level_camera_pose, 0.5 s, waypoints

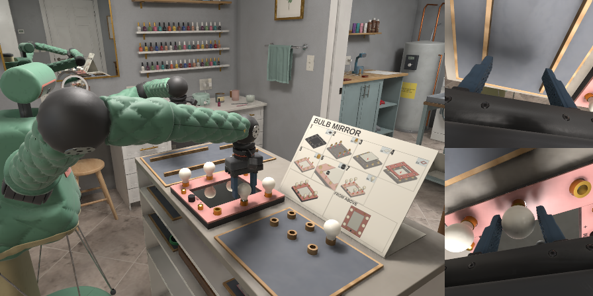R 61 482 898, 0 100 0, -90 0 -43, 53. L -188 419 1298, 0 100 0, 53 0 -85, 78. Base. Camera 552, -1 35 94, 100 2 0
R515621474500600500410500457053 L453605575500600500553500415078 B500500500

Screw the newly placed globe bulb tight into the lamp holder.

R516621474500600500498500400053 L453605574
